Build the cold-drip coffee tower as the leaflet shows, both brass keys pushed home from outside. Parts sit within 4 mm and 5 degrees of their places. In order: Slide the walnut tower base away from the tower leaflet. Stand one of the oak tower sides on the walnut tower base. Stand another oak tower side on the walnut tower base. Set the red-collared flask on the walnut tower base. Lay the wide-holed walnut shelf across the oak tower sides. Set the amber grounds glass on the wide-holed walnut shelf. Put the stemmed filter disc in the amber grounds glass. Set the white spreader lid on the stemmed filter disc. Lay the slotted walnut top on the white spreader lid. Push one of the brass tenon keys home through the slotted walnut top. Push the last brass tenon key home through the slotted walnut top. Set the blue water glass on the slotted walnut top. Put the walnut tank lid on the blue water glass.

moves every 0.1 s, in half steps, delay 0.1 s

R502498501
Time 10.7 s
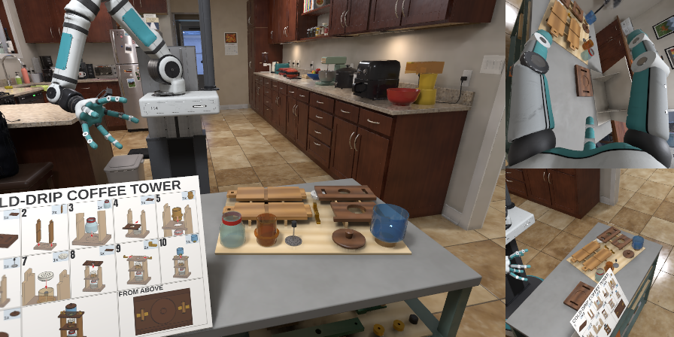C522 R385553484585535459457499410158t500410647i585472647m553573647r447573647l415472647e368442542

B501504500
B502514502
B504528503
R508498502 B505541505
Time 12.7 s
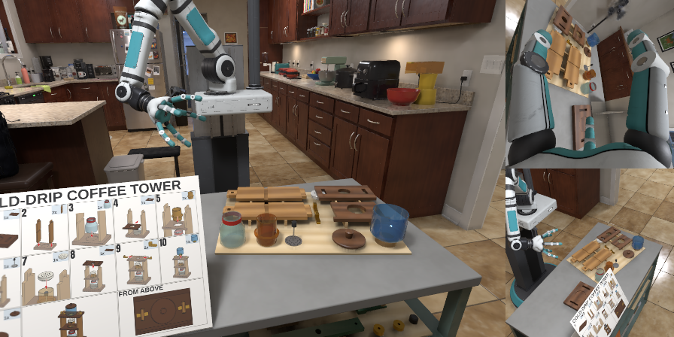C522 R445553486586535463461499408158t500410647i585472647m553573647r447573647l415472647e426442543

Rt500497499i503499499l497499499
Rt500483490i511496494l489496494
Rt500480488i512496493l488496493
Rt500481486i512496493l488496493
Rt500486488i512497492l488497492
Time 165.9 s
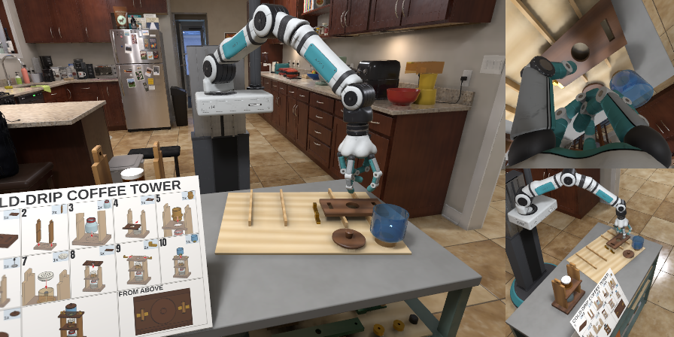C522 R577593447505600494499494400074t500455647i480507593m527536647r474537647l510503628e515476518

R509526516509502508500
R503512507
hold
R499498502501500498500
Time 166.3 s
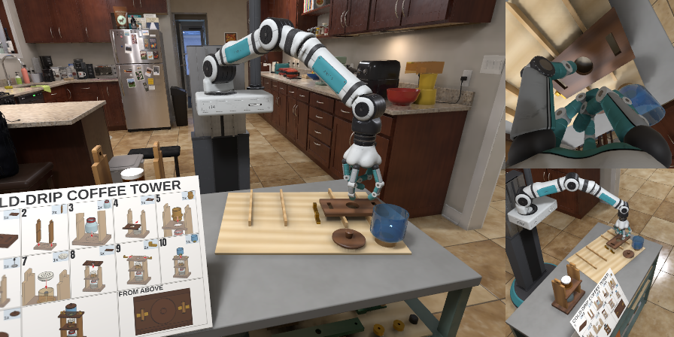C522 R579599450500600500498500400074t500455647i480507593m527536647r474537647l510503628e519486517

hold
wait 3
R494496501
hold
hold
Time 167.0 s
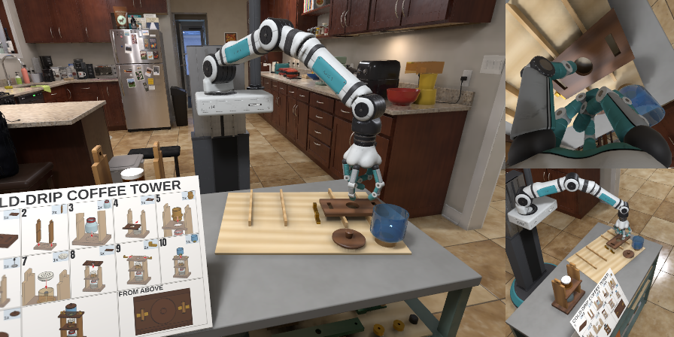C522 R579599450500600500498500400074t500455647i480507593m527536647r474537647l510503628e519486516

hold
Rt500477500m502503500r498503500
Rt500478500
Rt500479499
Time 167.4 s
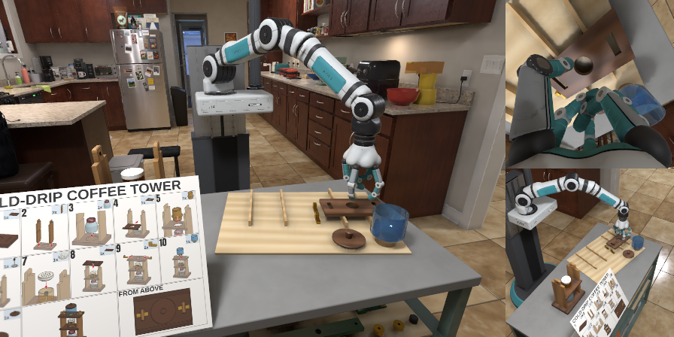C522 R579599450500600500498500400085t500442648i480507593m528538647r473538647l510503628e519486516

Rt500487499
Rt500491500
Rt500493500
Rt500493500
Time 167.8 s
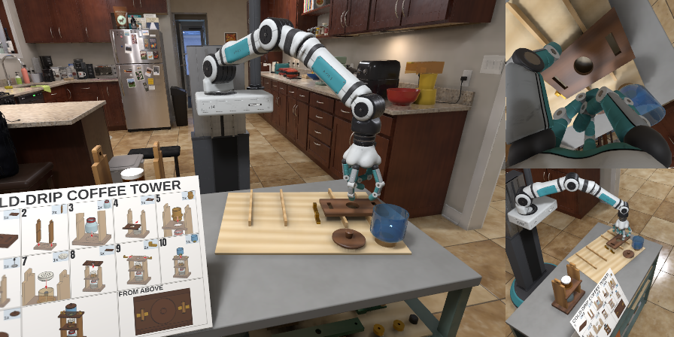C522 R579599450500600500498500400099t500424647i480507593m529539647r472539647l510503628e519486516

Rt500494500
hold
hold
hold
R496522502
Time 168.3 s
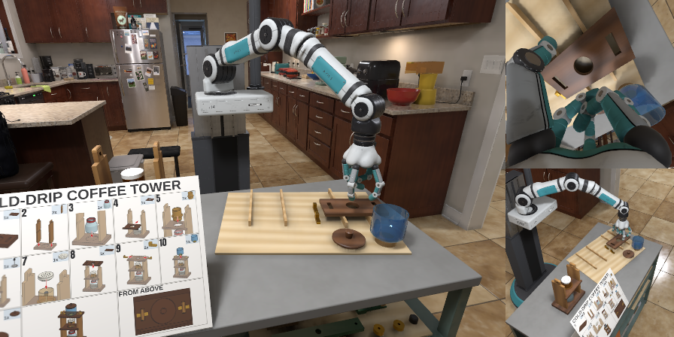C522 R579599450500600500498500400104t500418647i480507593m529539647r472539647l510503628e519486516

R495546504
R495556504499500502500
R496548502
R496544502
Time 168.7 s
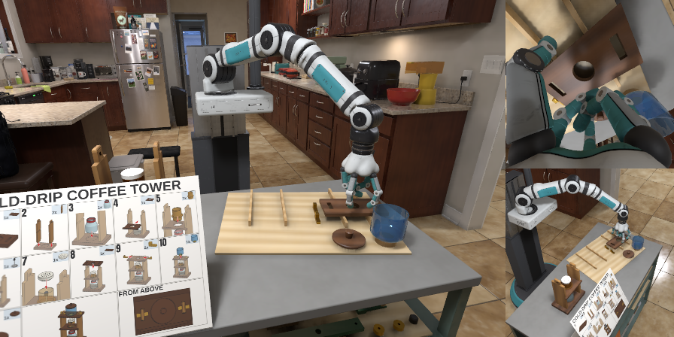C522 R578607450500600500498500400104t500417647i480507593m529539647r472539647l510503628e520491515

R496538502
R497522501
hold
hold
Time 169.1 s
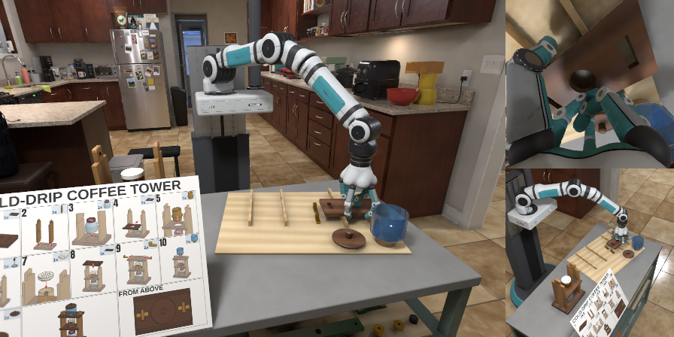C522 R578615450499600500498500400104t500417647i480507593m529539647r472539647l510503628e521497514

hold
Rt500512500m495494500r504494500
hold
Rt500512500
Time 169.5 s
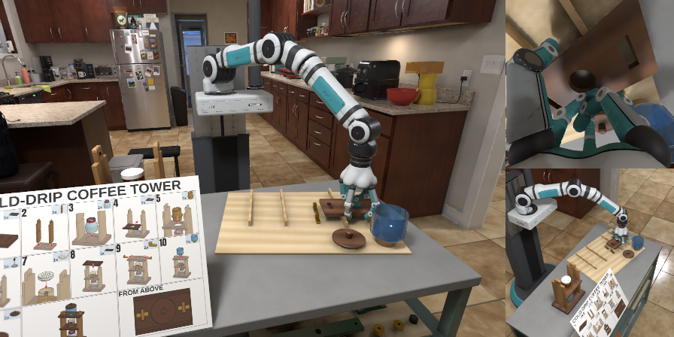C522 R578615450500600500498500400095t500424647i480507593m527536647r474537647l510503628e521497514

Rt500510499m497496499r503496499
Rt500514499m496493499r504493499
Rt500516499m496491498r505490498
Rt500517500m495488497r506487496
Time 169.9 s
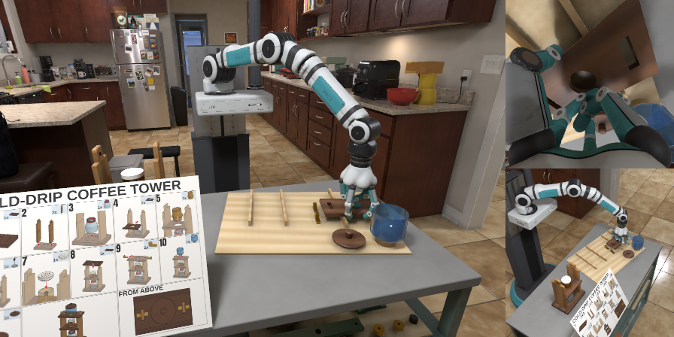C522 R578615450500600500498500400090t500429646i480507593m525536647r475536647l510503628e521496514

Rt500519501m495486496
Rt500519502m496486496r504486496
hold
hold
R498494503
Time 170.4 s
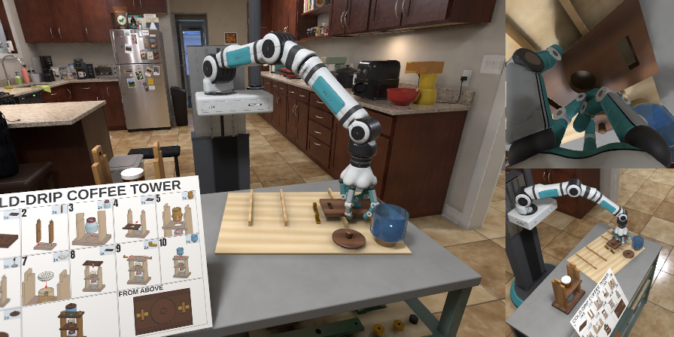C522 R578615450500600500498500400089t500429647i480507593m525535647r475536647l510503628e521497514

R498488503
R499476502
R497468501
R497466501
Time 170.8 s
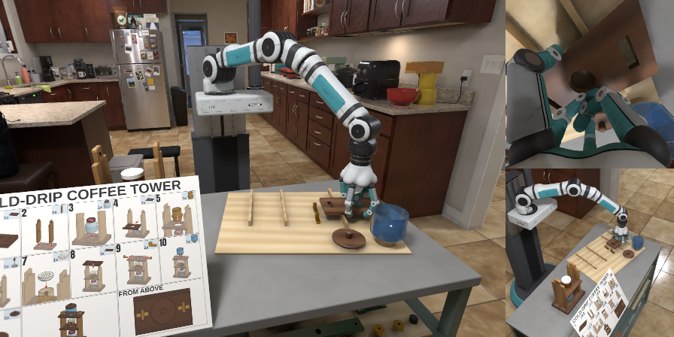C522 R578613450500600500498500400089t500429647i480507593m525535647r475536647l510503628e521495515

R496470502
R499480502
R499490502
hold
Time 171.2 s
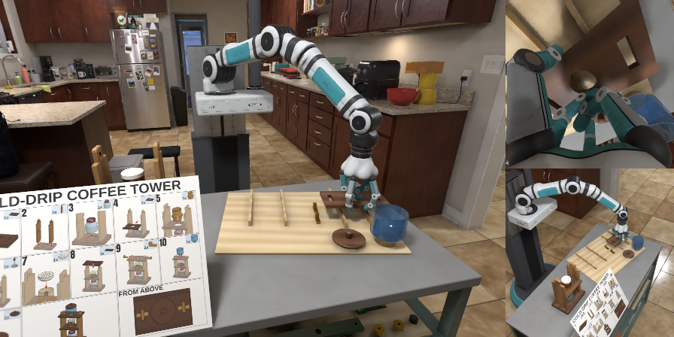C522 R578608450500600500498500400089t500429647i480507593m525535647r475536647l510503628e520491515

hold
R486482500
R471464497500498500500
R445452492
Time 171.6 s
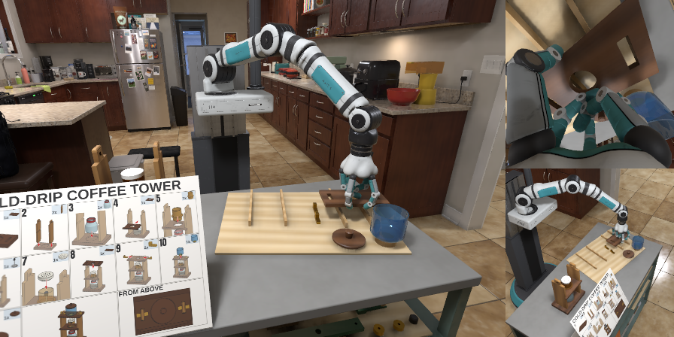C522 R576606450500600500498500400089t500429647i480507593m525535647r475536647l510503628e520490515

R423450489
R408450486501498498500
R405450484
R402450485
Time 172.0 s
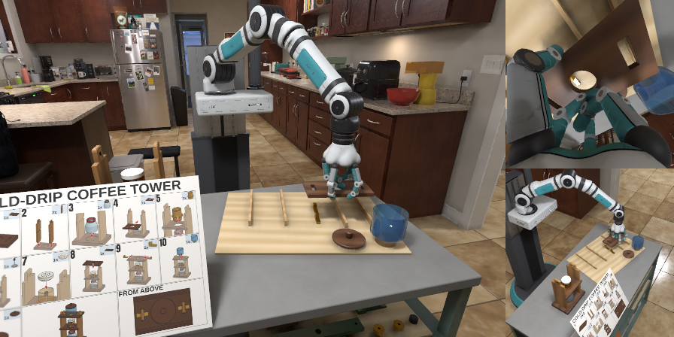C522 R560596447501600500500500400089t500429647i480507593m525535647r475536647l510503628e512476515

R402450485
R402450485501498503500
R402450485
R402450485502498501500
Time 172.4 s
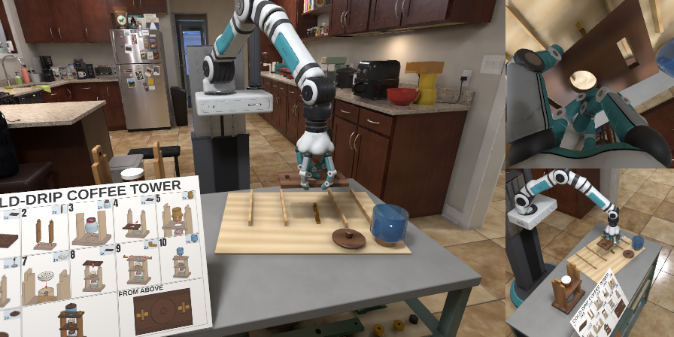C522 R540586443500600500501500400089t500429647i480507593m525535647r475536647l510503628e500465516

R402450485500498500500
R405450484
R405450484500498500500
R403450483
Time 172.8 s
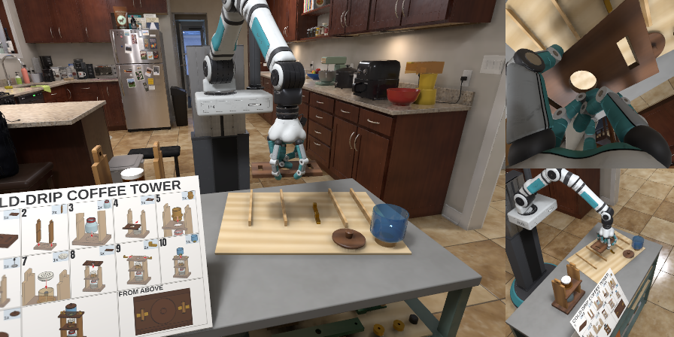C522 R519576440500600500502500400089t500429647i480507593m525535647r475536647l510503628e489456518

R402450485502498501500
R404448486
R404446486499498502500
R405446484499496502500
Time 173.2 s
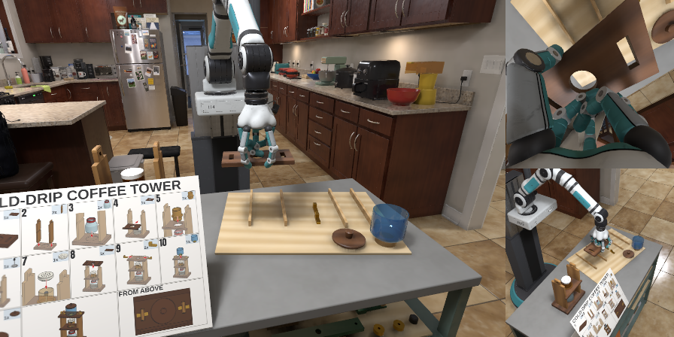C522 R499565436500600500504500400089t500429647i480507593m525535647r475536647l510503628e479450520

R406446485
R407444483502496501500
R407442483500494500500
R407444481500492500500
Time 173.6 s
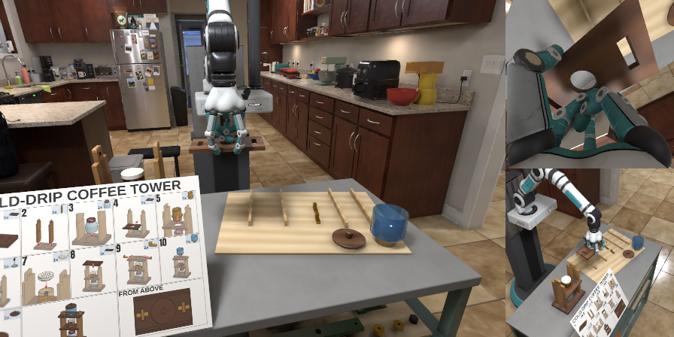C522 R479554432500600500507500400089t500429647i480507593m525535647r475536647l510503628e470446523

R405452480500492500500
R400466476500490500500
R397480477499492502500
R395490477501494503500
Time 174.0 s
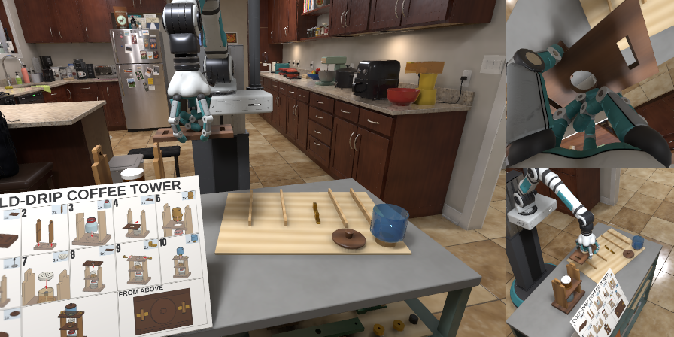C522 R459545427501600500514500401089t500429647i480507593m525535647r475536647l510503628e462446523

R401494479502494501500
R419498484500496500500
R443502488
R467502495499498502500
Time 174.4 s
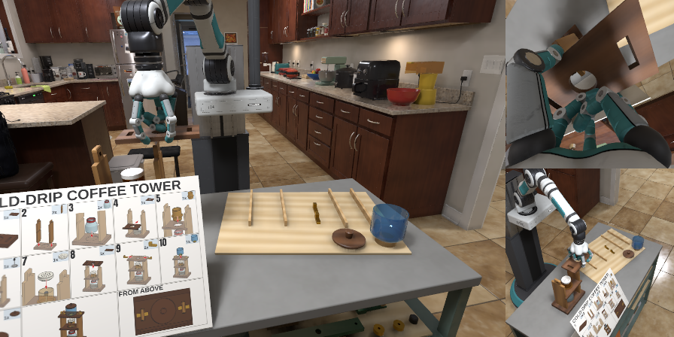C522 R440545422501600500517500402089t500429647i480507593m525535647r475536647l510503628e455450519

R486500500
hold
R499496502
hold
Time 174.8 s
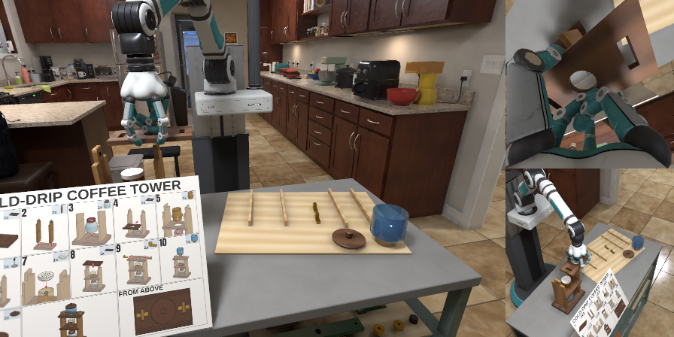C522 R437545422500600500518500402089t500429647i480507593m525535647r475536647l510503628e453451518

hold
R501498503
hold
R502498504
R502498504
R502498504
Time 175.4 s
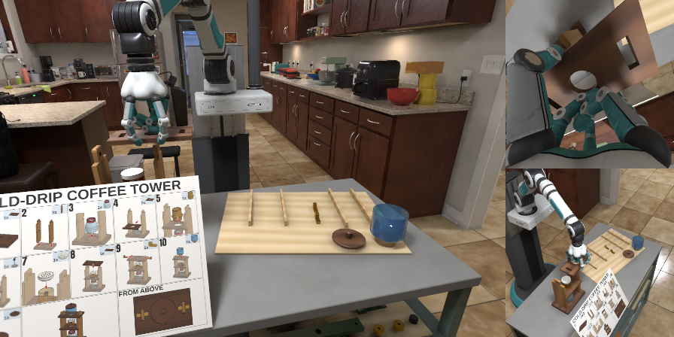C522 R437545422500600500518500402089t500429647i480507593m525535647r475536647l510503628e453451518

hold
hold
hold
R481498504501500498500
R459500506
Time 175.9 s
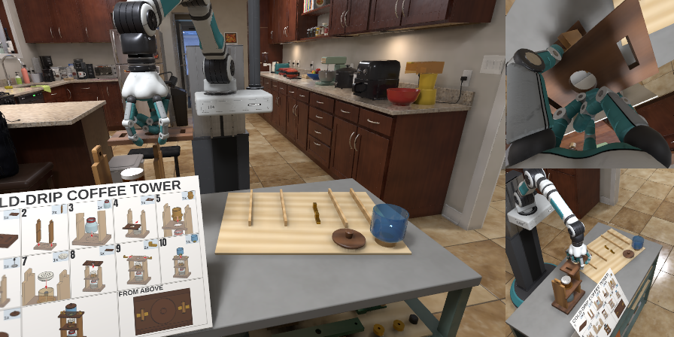C522 R437545422500600500518500402089t500429647i480507593m525535647r475536647l510503628e453451518

R442502511501500496500
R436502512
R436502512499500497500
R442504511499500497500
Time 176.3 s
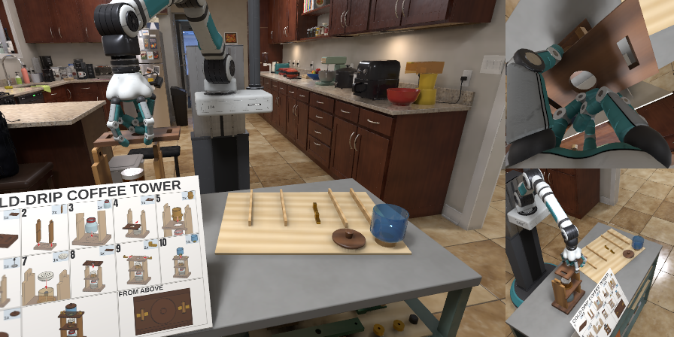C522 R427546424502600500518500402089t500429647i480507593m525535647r475536647l510503628e448452518

R456508509
R474514507501502498500
R489514505
R498510503500500500500
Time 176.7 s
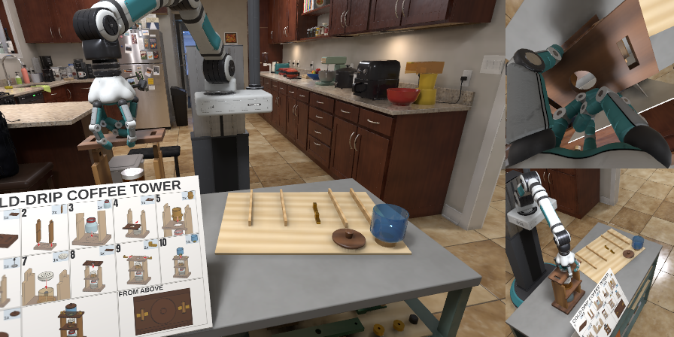C522 R417548425504600501518500402089t500429647i480507593m525535647r475536647l510503628e444454517

R501506503
R501506503
R503504502
R503502502
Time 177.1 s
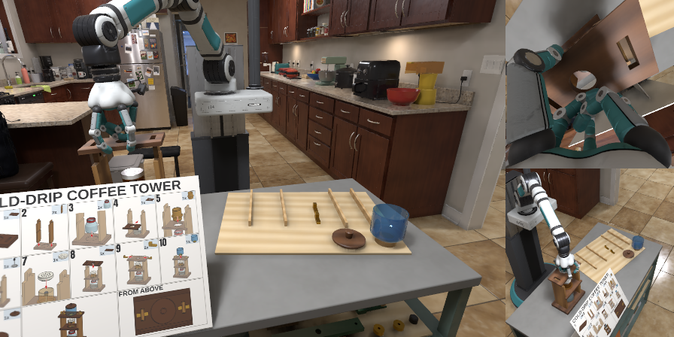C522 R417551425504600501518500402089t500429647i480507593m525535647r475536647l510503628e443455517

R503500502
R503500502
R502502504
R502504504
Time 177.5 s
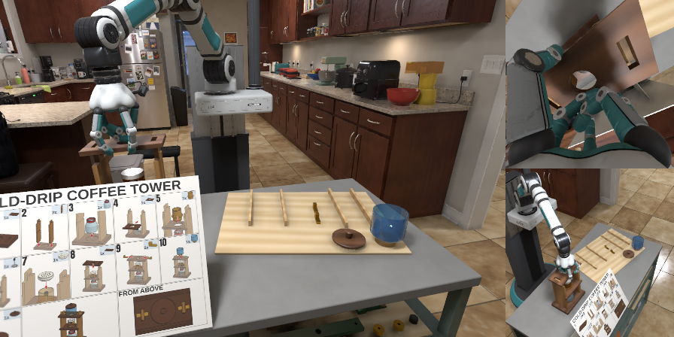C522 R417552425504600501517500402089t500429647i480507593m525535647r475535647l510503628e444455517

R501508503498500503500
R501510503498500506500
R502514504
R502518501499500504500
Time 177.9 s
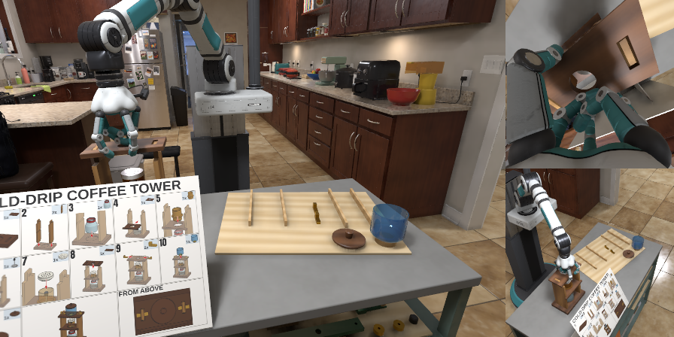C522 R417554425502600500518500402089t500429647i480507593m525535647r475535647l510503628e444455517

R501522503
R501520503
R501514503
R501508503
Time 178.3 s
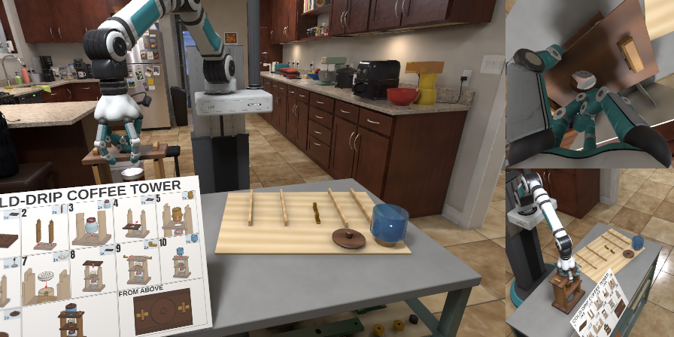C522 R418559425500600500518500402089t500429647i480507593m525535647r475535647l510503628e444456515

hold
hold
Rt500493500m503504500r497504500
Rt500492500m505507500r495507500
Rt500491499m506508500r494508500
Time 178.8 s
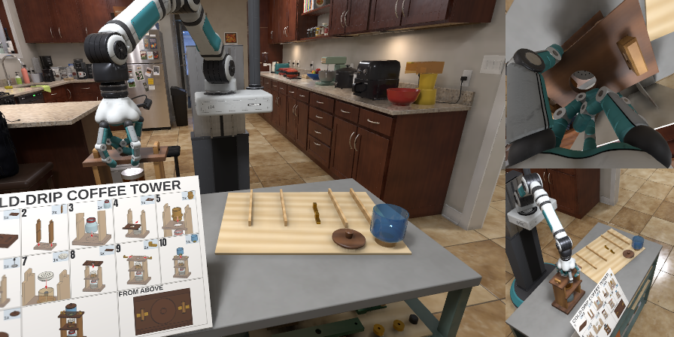C522 R418560425500600500518500402091t500428647i480507593m525536647r475536647l510503628e444456515

R499500502t500492499m504505500r496505500
Rt500494500m501500500r499500500
Rt500495500m499498500r501497500
Rt500498500m498497500
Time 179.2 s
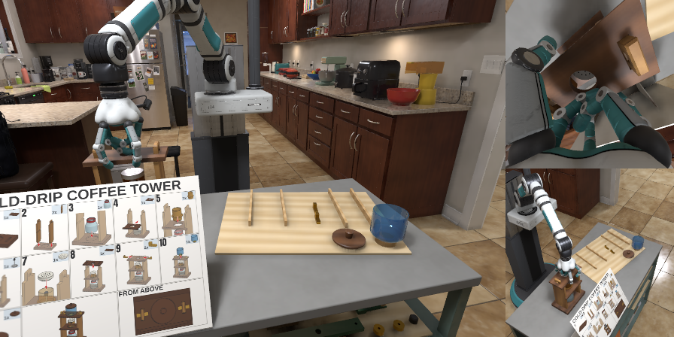C522 R418560425500600500518500402109t500416646i480507593m530542647r470543647l510503628e444456515

hold
hold
R501482503
R501466503
R502454504499496502500
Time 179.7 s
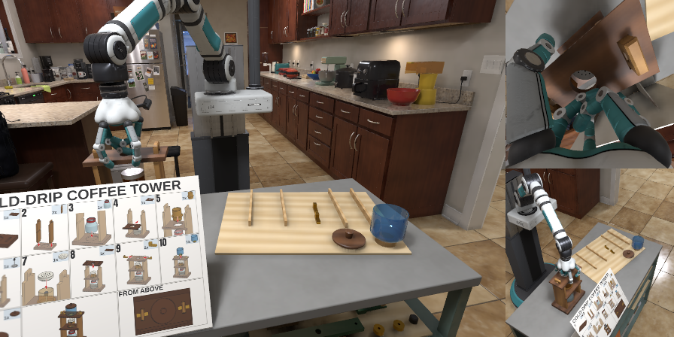C522 R418559425500600500518500402107t500414646i480507593m529540647r471540647l510503628e444456515

R509452504496492502500
R535450509482486505500
R562454515470478509500
R589458522462472510500
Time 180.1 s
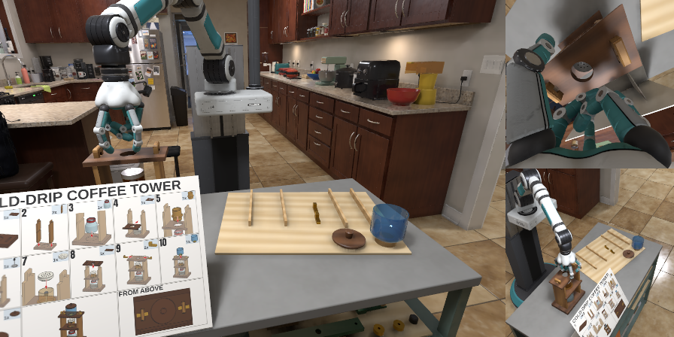C522 R420550425498600494523495403107t500414646i480507593m529540647r471540647l510503628e447449521

R604464522459470511500
R610474519459472511500
R611484517463472509500
R611496514471472504500
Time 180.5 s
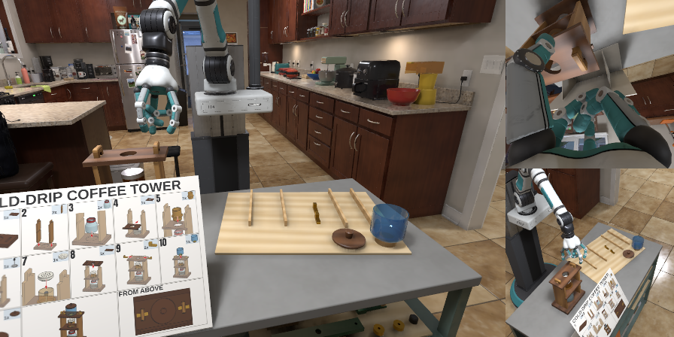C522 R441542429494593465544471415107t500414646i480507593m529540647r471540647l510503628e457435539

R611506514477472502500
R609516513486474503500
R608520515493474503500
R606528514497474501500
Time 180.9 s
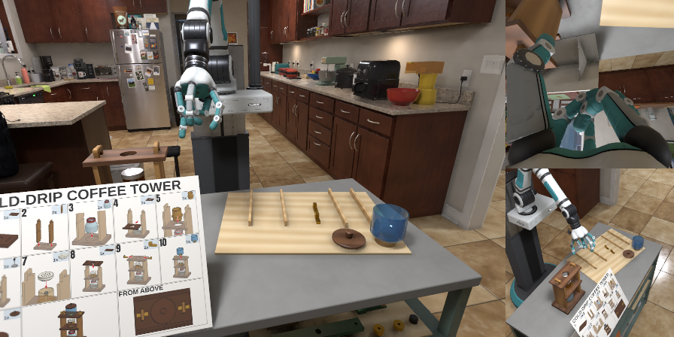C522 R465543431500586449561459432107t500414646i480507593m529540647r471540647l510503628e464432547

R604536517500474500500
R601544518499474502500
R599548518499474502500
R596554522499474502500
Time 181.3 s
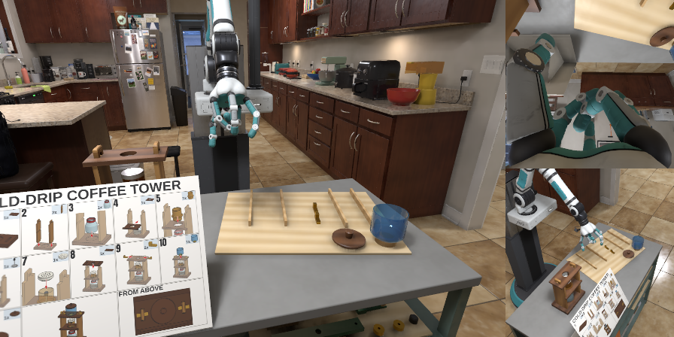C522 R488551434508585448573460445107t500414646i480507593m529540647r471540647l510503628e469433544

R593556524501476503500
R590562527503476502500
R589564526505476503500
R586566529511478505500
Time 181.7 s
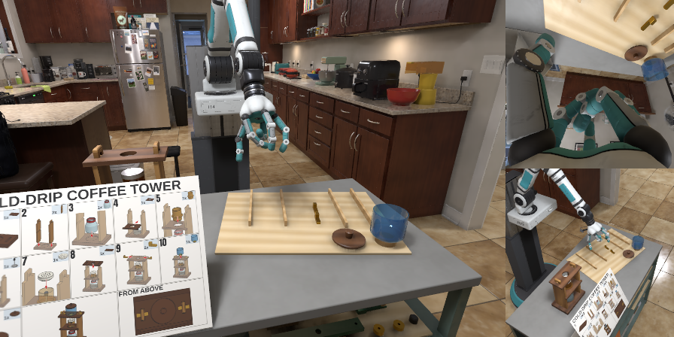C522 R509563438515586451583462459107t500414646i480507593m529540647r471540647l510503628e477437538

R584566530514478507500
R581570533519478511500
R577572535523478513500
R574574538527478513500
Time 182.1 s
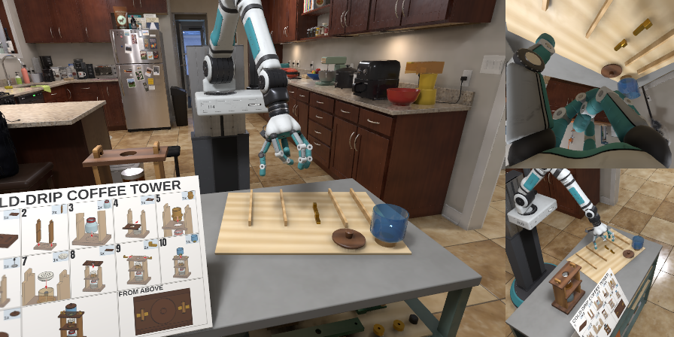C522 R527578445517591463591471470107t500414646i480507593m529540647r471540647l510503628e487445529

R571574538529478515500
R570574540531476518500
R564572541530476520500
R549560535523478516500
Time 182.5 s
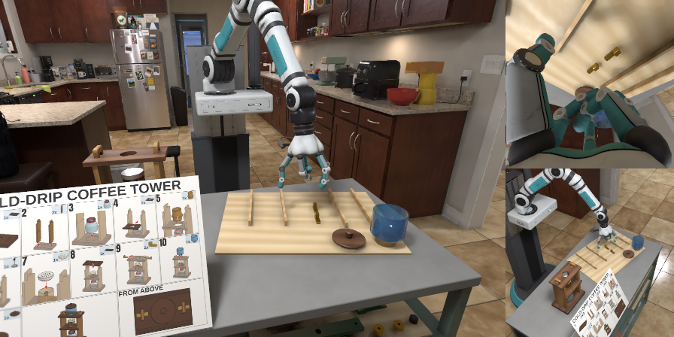C522 R543595453509598485597488481107t500414646i480507593m529540647r471540647l510503628e500458521

R531544526517482511500
R513524516510488507500
R504512508
R501502503500498500500
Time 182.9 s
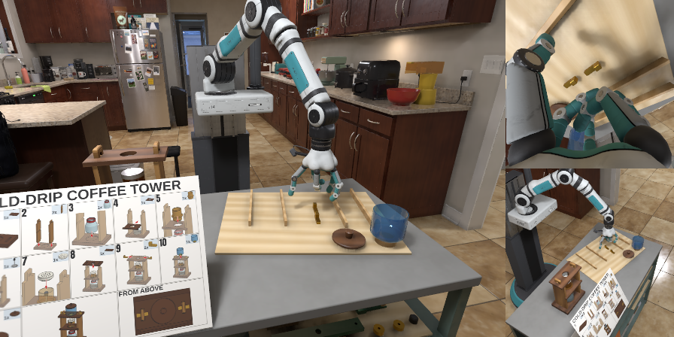C522 R551605459500600499600500493107t500414646i480507593m529540647r471540647l510503628e508469517

hold
hold
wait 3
R496496499
hold
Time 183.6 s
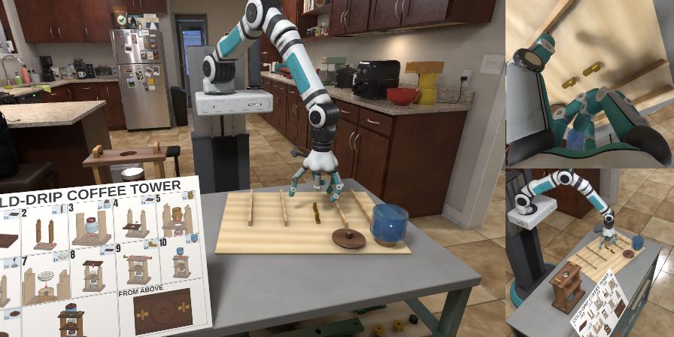C522 R551606460500600500600500494107t500414646i480507593m529540647r471540647l510503628e509470517

hold
R496498502
hold
Ri500500501l499500501
Ri505498516m504505501r497505501l485495513
